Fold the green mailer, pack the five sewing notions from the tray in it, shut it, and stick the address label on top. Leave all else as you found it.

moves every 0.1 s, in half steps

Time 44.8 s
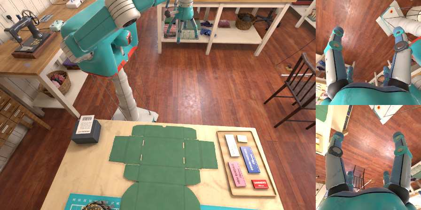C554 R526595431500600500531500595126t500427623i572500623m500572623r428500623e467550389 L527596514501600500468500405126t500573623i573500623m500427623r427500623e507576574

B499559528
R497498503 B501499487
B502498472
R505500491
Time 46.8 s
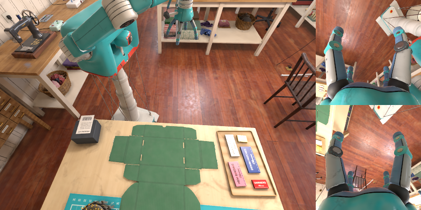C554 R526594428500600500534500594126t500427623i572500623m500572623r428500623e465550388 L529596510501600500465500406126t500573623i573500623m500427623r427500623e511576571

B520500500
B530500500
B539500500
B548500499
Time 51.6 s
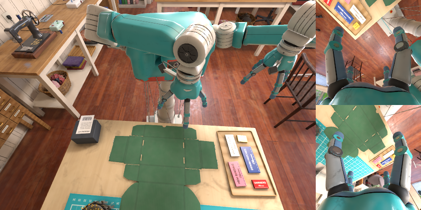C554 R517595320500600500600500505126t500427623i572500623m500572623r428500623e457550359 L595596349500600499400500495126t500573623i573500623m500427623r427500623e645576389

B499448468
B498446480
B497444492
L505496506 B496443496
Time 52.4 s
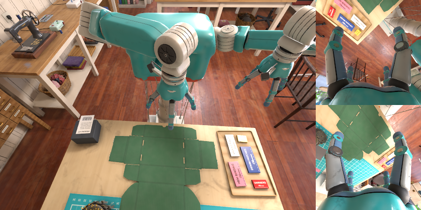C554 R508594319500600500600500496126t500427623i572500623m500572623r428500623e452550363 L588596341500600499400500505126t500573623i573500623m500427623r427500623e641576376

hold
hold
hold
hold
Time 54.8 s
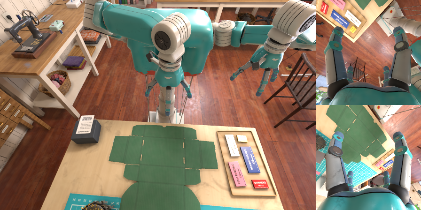C554 R507595331501600501600499495126t500427623i572500623m500572623r428500623e451550377 L587596352500600499400500506126t500573623i573500623m500427623r427500623e640576386

R514500502501492490500
R522502505501488484500e492502498
R528502505500484479500e490502497
R535502503500482475500e489506496
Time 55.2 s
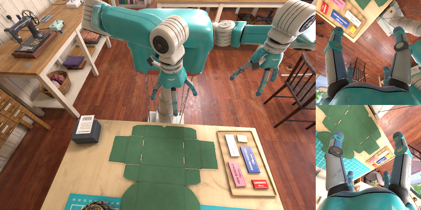C554 R512596331514599502599486505126t500427623i572500623m500572623r428500623e449551376 L587596352500600499400500506126t500573623i573500623m500427623r427500623e640576386

R542502501500478468500e485510493
R547498502499476462500e483510493
R553492504497474457500e482512492
R556486503492474453500e478514491
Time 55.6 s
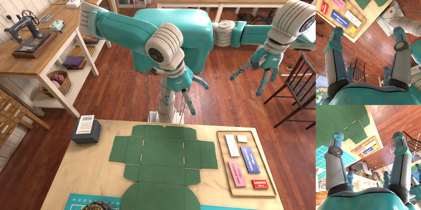C554 R524596332541591506588459523126t500427623i572500623m500572623r428500623e446553375 L587596352500600499400500506126t500573623i573500623m500427623r427500623e640576386

R557478499488476450500e476516490
R556470495486480445500e476516490
R554460490483484442500e473518492
R547452483479490441500e469520490
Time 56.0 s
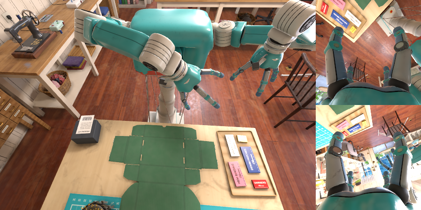C554 R537588330574568505561431540126t500427623i572500623m500572623r428500623e441557373 L587596352500600499400500506126t500573623i573500623m500427623r427500623e640576386

R539444475476496442500e471520491
R528440465472504443500e469522490
R514438454469514444500e467524492
R499440445470524449500e466524494
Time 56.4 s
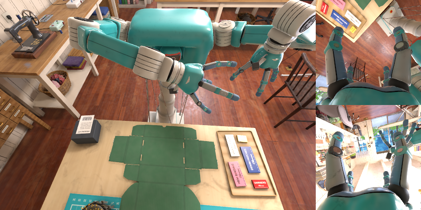C554 R542577322593536492535422552126t500427623i572500623m500572623r428500623e435561371 L587596352500600499400500506126t500573623i573500623m500427623r427500623e640576386

R481446435470532455500e466526494
R463454425472540462500e464528495
R446468418475548473500e466528495
R432486416478556483500e465528497
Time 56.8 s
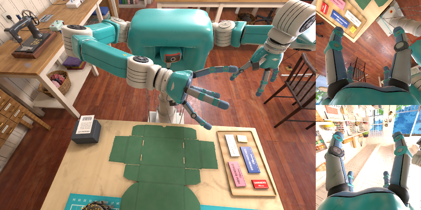C554 R533567303590503456531425559126t500427623i572500623m500572623r428500623e428567370 L587596352500600499400500506126t500573623i573500623m500427623r427500623e640576386

R418504420483560493500e465530497
R405524424491562503500e466526500
R396546431499560516500e468526500
R390562444507558525500e468530500
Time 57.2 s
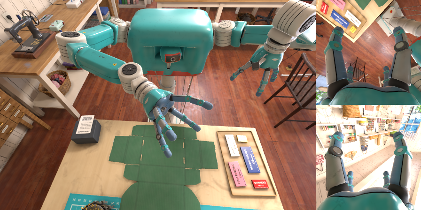C554 R511575285561504421559431542126t500427623i572500623m500572623r428500623e420573370 L587596352500600499400500506126t500573623i573500623m500427623r427500623e640576386

R384578455514556534500e468532502
R377594465521552540500e470532503
R376602473528544544500e472542502
R383604480532534544500e477546501
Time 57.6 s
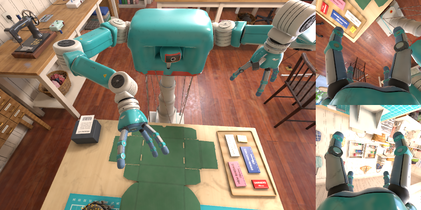C554 R484597277525532409586450506126t500427623i572500623m500572623r428500623e414581370 L587596352500600499400500506126t500573623i573500623m500427623r427500623e640576386

R393604487535522541500e481546500
R399602493537516537500e483552501
R407600502538510533500e485556501
R419596512540504527500e486550504
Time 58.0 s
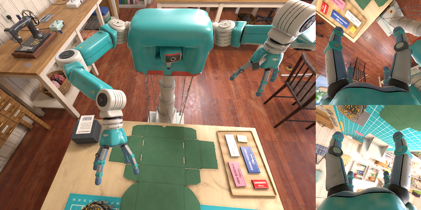C554 R462620277504560420596475486126t500427623i572500623m500572623r428500623e410592370 L587596352500600499400500506126t500573623i573500623m500427623r427500623e640576386

R427590519539498523500e489542503
R436584524538496520500e490540505
R443576526535494515500e492542506
R453566529532492512500e491536508
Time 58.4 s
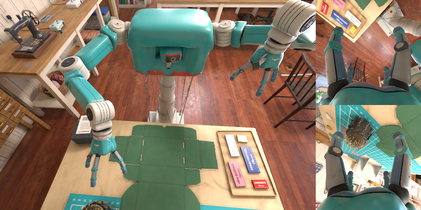C554 R449639282497580440599492485126t500427623i572500623m500572623r428500623e407601372 L587596352500600499400500506126t500573623i573500623m500427623r427500623e640576386

R459560531529492509500e492528506 L501498503
R466550527525492506500e494528506
R473538525522492505500e494520506
R480532523518492504500e496518505
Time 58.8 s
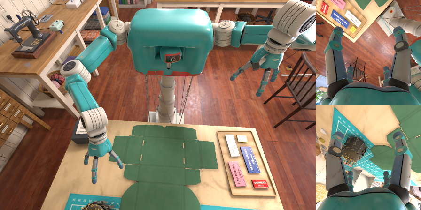C554 R442651288497589455600499491126t500427623i572500623m500572623r428500623e405607373 L587596352500600499400500506126t500573623i573500623m500427623r427500623e640576386

R484520516512494502500
R492512512508498501500
R496504507
hold
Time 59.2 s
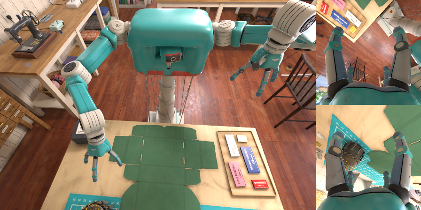C554 R440654290497591460600500493126t500427623i572500623m500572623r428500623e405609374 L587596352500600499400500506126t500573623i573500623m500427623r427500623e640576386

hold
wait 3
R499492502
R501490504
hold
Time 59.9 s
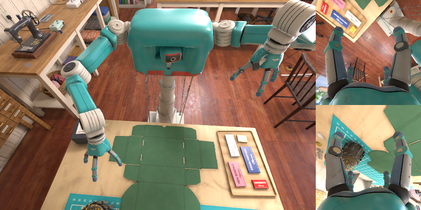C554 R440653290497591459600500493126t500427623i572500623m500572623r428500623e405609374 L587596352500600499400500506126t500573623i573500623m500427623r427500623e640576386

R499496502
hold
R501496503500498500500t500501500i499500500m500499500r501500500 Lt500499500i499500500m500501500r501500500
R501498503t500509500i491500500m500491500r509500500 L491516482499480504500t500491500i491500500m500509500r509500500e498498499
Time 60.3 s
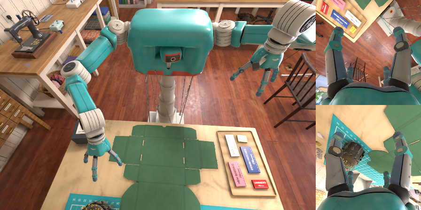C554 R440653290497591459600500493126t500428623i572500623m500572623r428500623e405609374 L587596352500600499400500506126t500573623i573500623m500427623r427500623e640576386

R499502502t500512500i488500500m500488500r512500500 L476544448497452510500t500488500i488500500m500512500r512500500e494490498
R499504502t500511500i489500500m500489500r511500500 L469562427495432515500t500489500i489500500m500511500r511500500e491500489
R499504502t500508499i490500499m500490499r510500499 L465566424493426517500t500492500i489500500m500511500r511500500e488518477
R501504503t500506500i489500500m500489500r511500500 L465568426493426515500t500494500i489500500m500511500r511500500e484530470
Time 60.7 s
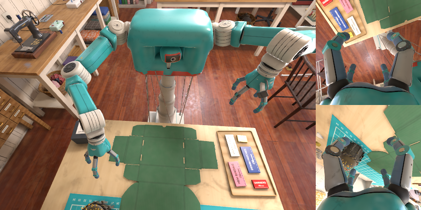C554 R440655290497591459600500493102t500442623i557500623m500557623r443500623e404609374 L580610336491599494410489457102t500558624i558500624m500442624r442500624e638576384

R501504504t500505500i489500500m500489500r511500500 L464568428493428515500t500495500i489500500m500511500r511500500e481530469
R501504504t500506500i488500500m500488500r512500500 L462566427493428517500t500495500i489500500m500511500r511500500e477540466
R499504504t500507500i489500500m500489500r511500500 L462566427493426517500t500494500i489500500m500511500r511500500
R501504503t500508500i489500500m500489500r511500500 L463566430493426517500t500492500i490500500m500510500r510500500
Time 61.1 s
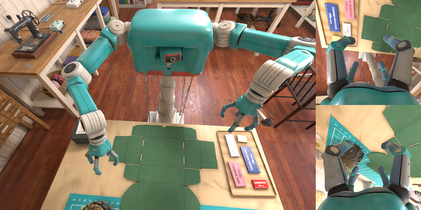C554 R440657290497591460600500493082t500449623i544500623m500544623r456500623e404610374 L572625319486597483448478418083t500552624i545500624m500455624r455500624e633584376

R501502503t500508500i488500500m500488500r512500500 L463564430493428515500t500491500i495500500m500505500r505500500
R501502504t500508500i488500500m500488500r512500500 L463562432493432515500t500491500i496500500m500503500r503500500
R499504504t500508500i488500500m500488500r512500500 L466562435493434515500t500499500i499500500
R499506502t500512500i487500500m500487500r513500500 L467560437493436515500t500493499i484500497m500516497r516500497
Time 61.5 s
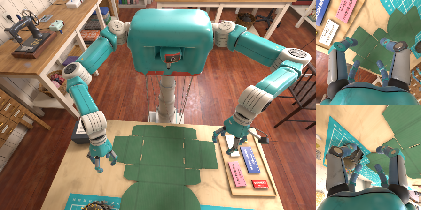C554 R440658291497591459600500493059t500459623i531500624m500531624r469500624e404611375 L564640304486595472497471404071t500544624i540500624m500460624r460500624e625592368

R501506503t500512500i489500500m500489500r511500500 L467556439493438515500t500496500i499500500m500501500r501500500
R501506504t500512500i494500500m500494500r506500500 L467556439494438513500t500488498i486500497m500514497r514500497
R499504504t500513500i496500500m500496500r504500500 L467556439494438513500t500499500i507500501m500493501r493500501
R499504504t500505498i491500497m500491497r509500497 L467554439494438513500
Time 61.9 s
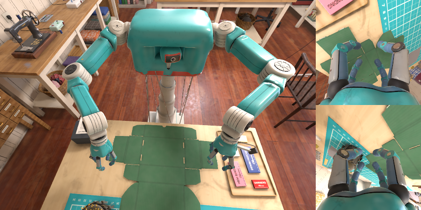C554 R440660291497591459600500494035t500474623i523500624m500523624r477500624e404612375 L557653289492593463543470415056t500536623i533500623m500467623r467500623e613600362

R501504504t500514494i477500489m500477489r523500489 L467554437493438515500
R501502503t500504499i495500498m500495498r505500498 L477540455494454511500m500496500r496500500
Rt500512496i487500493m500487493r513500493 L489516482497478503500t500501500
R501496503t500497503i513500505m500513505r487500505
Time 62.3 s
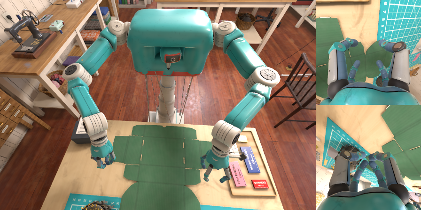C554 R440661291497591460600500493015t500482620i510500619m500510619r490500619e404613375 L553660281497592460566471431065t500539623i539500623m500461623r461500623e601606358

hold
hold
hold
R499498502i502500501m500502501r498500501 L501496503
